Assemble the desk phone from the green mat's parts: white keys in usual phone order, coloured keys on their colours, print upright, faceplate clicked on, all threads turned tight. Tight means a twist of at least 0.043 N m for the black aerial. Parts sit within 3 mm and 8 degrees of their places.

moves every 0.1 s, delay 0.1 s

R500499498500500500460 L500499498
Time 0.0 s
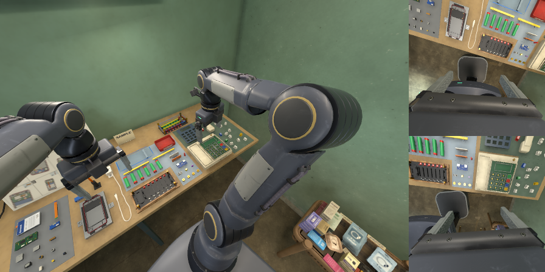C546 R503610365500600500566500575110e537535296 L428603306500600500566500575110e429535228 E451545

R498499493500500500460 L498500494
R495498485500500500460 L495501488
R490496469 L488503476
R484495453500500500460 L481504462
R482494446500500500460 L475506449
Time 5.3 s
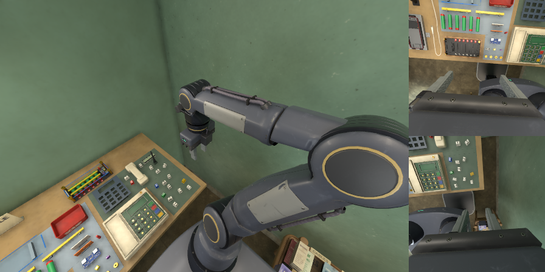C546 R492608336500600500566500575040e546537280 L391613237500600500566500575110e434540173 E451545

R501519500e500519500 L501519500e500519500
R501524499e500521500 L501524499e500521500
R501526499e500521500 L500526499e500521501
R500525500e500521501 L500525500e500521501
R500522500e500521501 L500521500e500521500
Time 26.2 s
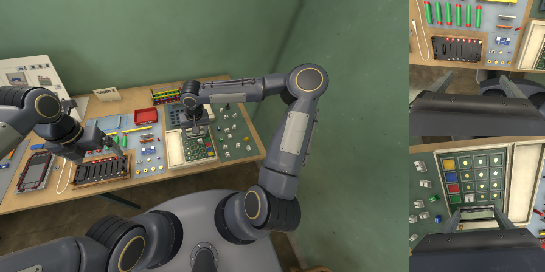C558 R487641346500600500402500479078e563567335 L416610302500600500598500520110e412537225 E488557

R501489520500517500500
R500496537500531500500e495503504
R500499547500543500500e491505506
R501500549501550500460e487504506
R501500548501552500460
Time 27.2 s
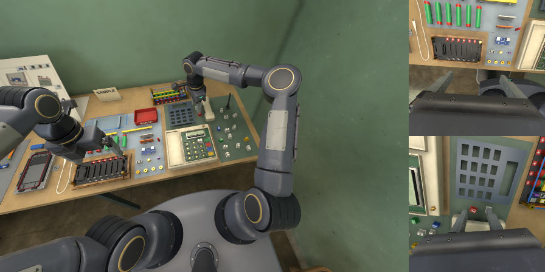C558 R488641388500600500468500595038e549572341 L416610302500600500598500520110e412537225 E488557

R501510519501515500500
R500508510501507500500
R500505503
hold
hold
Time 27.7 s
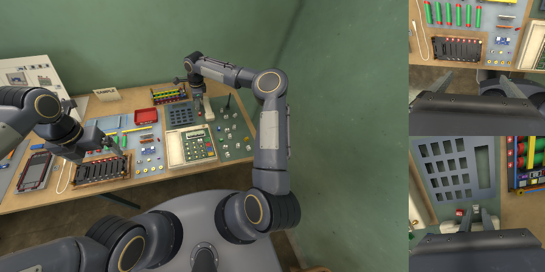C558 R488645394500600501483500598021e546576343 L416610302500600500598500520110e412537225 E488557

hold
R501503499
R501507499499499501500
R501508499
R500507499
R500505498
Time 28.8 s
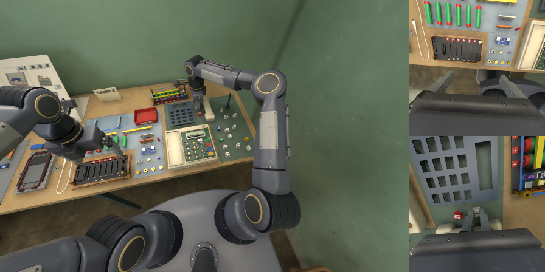C558 R488649394500600500482500598012e547578344 L416610302500600500598500520110e412537225 E488557

R501493495
R500487490
R499478476
R499473461
R499474449500499500500e519472481
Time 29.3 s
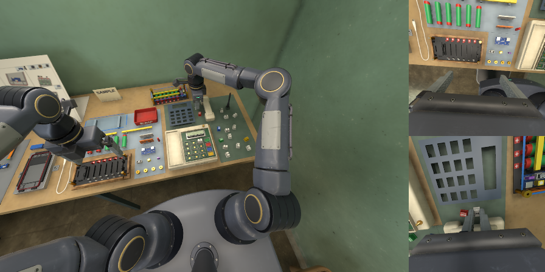C558 R488642387499600500482500598012e551570339 L416610302500600500598500520110e412537225 E488557

R498479442e518473480
R498487439500499500500e516475480
R498494437500499500500
R499499437
R499501440499499500500
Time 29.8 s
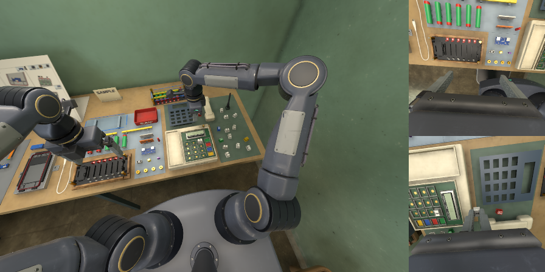C558 R486635357500600501480499598012e558557328 L416610302500600500598500520110e412537225 E488557

R498502449
R498502459499499500500
R499504474e501498497
R500506486
R500505494
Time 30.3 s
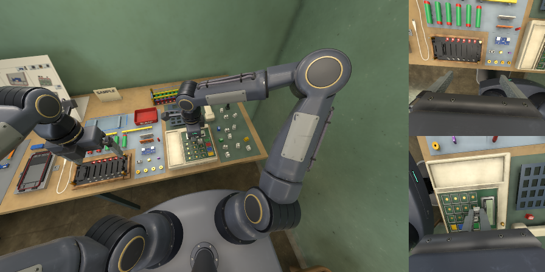C558 R486637336500600500479500598012e559552324 L416610302500600500598500520110e412537226 E488557

hold
hold
hold
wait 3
R501502500
R501505501
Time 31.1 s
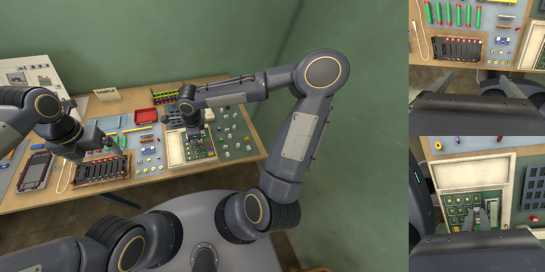C558 R485638336500600500479500598012e558553325 L416610302500600500598500520110e412537225 E488557

R501506501
R500505500
R500503499
R500503499500500500503
hold
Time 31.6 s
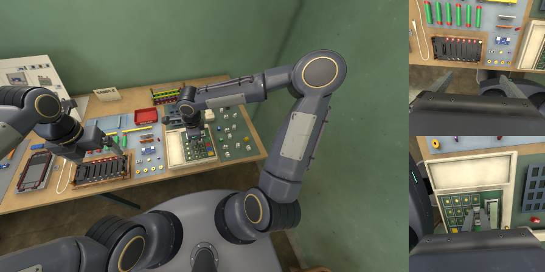C558 R485640336500600500479500598012e558553326 L416610302500600500598500520110e412537226 E488557

R501502499
hold
hold
hold
hold
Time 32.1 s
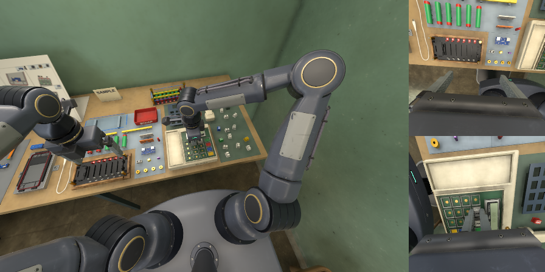C558 R486641336500600500479500598015e558553326 L416610302500600500598500520110e412537225 E488557

hold
hold
R500491499
R504483499
R522483499500499500500
R544489498500499500511
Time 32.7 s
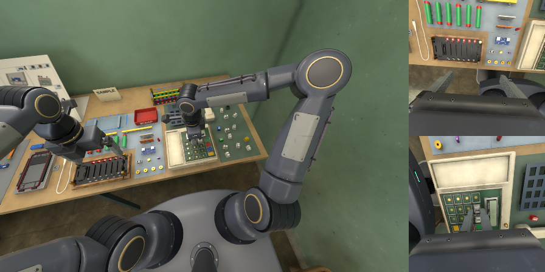C558 R489636336500600500478500598015e562551322 L416610302500600500598500520110e412537225 E488557

R558495497500499500500
R565498497500498500500e542484451
R566500497e535483445
R565502497500499500500e521482441
R565508496500499500500e508482442
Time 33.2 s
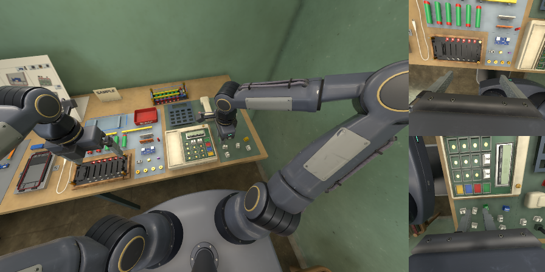C558 R521635335499600500476500597026e580542295 L416610302500600500598500520110e411537226 E488557

R560513496500498500500e498485454
R553516497
R543516498
R527515498
R513511499
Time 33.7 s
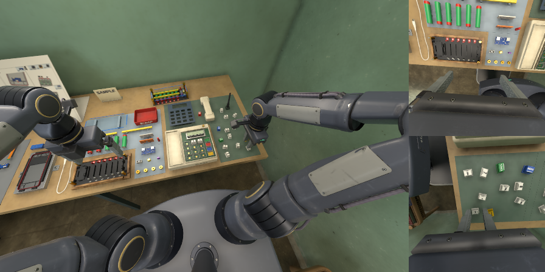C558 R546643334499600500474500597026e579537281 L416610302500600500598500520110e411537226 E488557

R505506499
hold
R500500499
hold
hold
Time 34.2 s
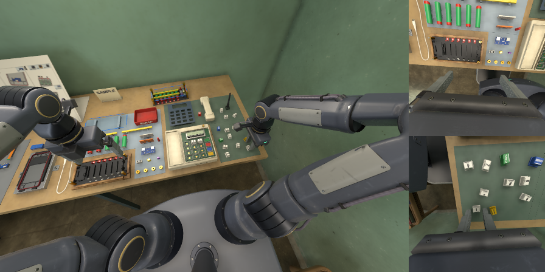C558 R547645334499600500474500597026e580538281 L416610302500600500598500520110e411537226 E488557

R500503499501500499500
R499507499
R499509499
R500508500
R501505500
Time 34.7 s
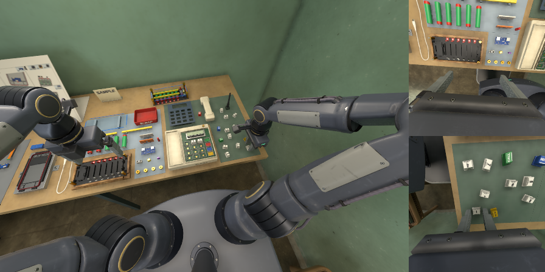C558 R547648333500600500474500597026e582539284 L416610302500600500598500520110e411537226 E488557

R501503499500500500489
R500501499
hold
hold
hold
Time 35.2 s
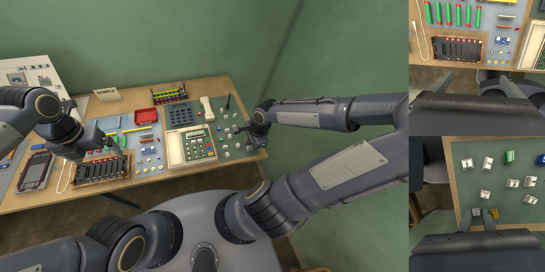C558 R547649333500600500474500597017e582540285 L416610302500600500598500520110e411537226 E488557

hold
R500498499
R497493499500501500500
R491488500500504500500
R477481500500513500500
R462477500500523500500
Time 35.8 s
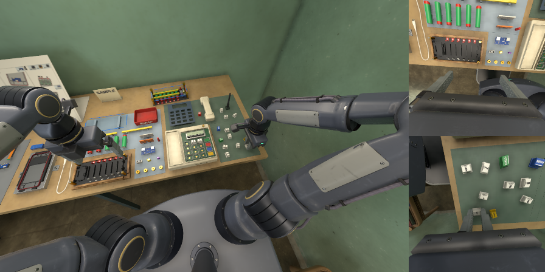C558 R542644334500600500482500598017e580538284 L416610302500600500598500520110e411537226 E488557

R450476500500533500500
R443479500500540500500
R443486500500543500500
R442492500500545500500
R442497500500545501500e475512547
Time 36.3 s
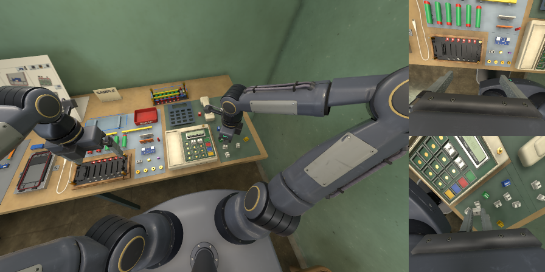C558 R514636334501600500549499587017e574541300 L416610302500600500598500520110e411537226 E488557

R439499500500546501500
R441500500500543501500
R442500500500538500500
R451500499500530500500
R462500499501522501500
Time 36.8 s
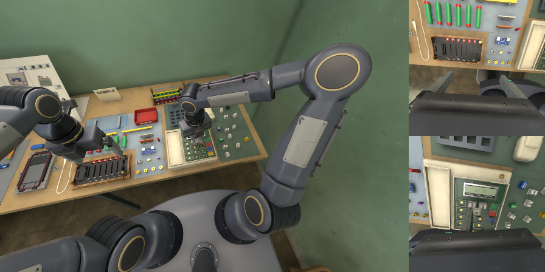C558 R484636334501600499594499534017e553546318 L416610302500600500598500520110e412537225 E488557

R477503499501513501500 L501499499
R491507499500505501500
R499507500500502501500
hold
hold
